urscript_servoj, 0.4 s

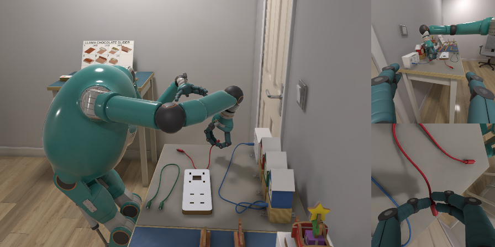R joints 102 63 -69 90 -68 91 90, 500 -158 49, -26 22 -94, -73 59 34, 3, tips 0 -12 130, 12 5 131, -12 11 131. L joints 30 28 31 126 -71 84 -137, 403 185 147, 25 -97 -7, -96 -24 -13, 126, tips 0 75 145, 12 -74 147, -12 -74 147. Torso joints 400. Base. Camera 430 -1385 623, -3 93 -37, 100 3 -2
servoj([1.7873, 1.0959, -1.1967, 1.5635, -1.1801, 1.5936, 1.5654]) # right
rq_move(249) # right
set_thumb([0.000, -0.012, 0.130]) # right
set_index([0.012, 0.005, 0.131]) # right
set_middle([-0.012, 0.011, 0.131]) # right
servoj([0.5204, 0.4956, 0.5348, 2.1972, -1.2311, 1.4689, -2.3929]) # left
rq_move(0) # left
set_thumb([0.000, 0.075, 0.145]) # left
set_index([0.012, -0.074, 0.147]) # left
set_middle([-0.012, -0.074, 0.147]) # left
set_torso([0.400])
set_base([0.000, 0.000, 0.0000])

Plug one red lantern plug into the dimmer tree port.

servoj([1.6959, 1.2171, -1.1642, 1.5398, -1.1307, 1.3444, 2.0136]) # right
rq_move(255) # right
set_thumb([0.000, -0.005, 0.126]) # right
set_index([0.012, -0.002, 0.127]) # right
set_middle([-0.012, 0.005, 0.128]) # right
